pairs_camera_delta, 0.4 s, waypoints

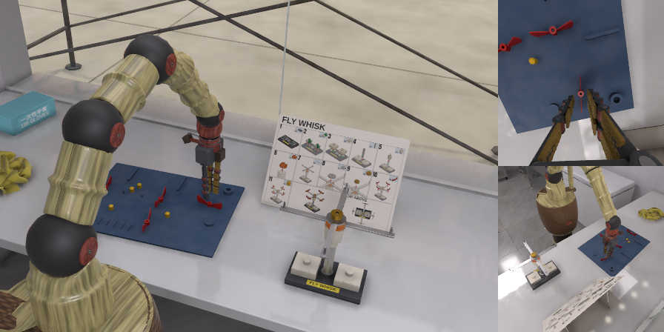R -126 77 1723, -4 83 56, 44 -48 76, 28. Base. Camera 1094, 4 -83 -55

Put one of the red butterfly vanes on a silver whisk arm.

position x=-1 y=+18 z=+11 rotation rx=-0.3 ry=+0.1 rz=+0.0 | base forward=+0 left=+0 turn_left=+0.0
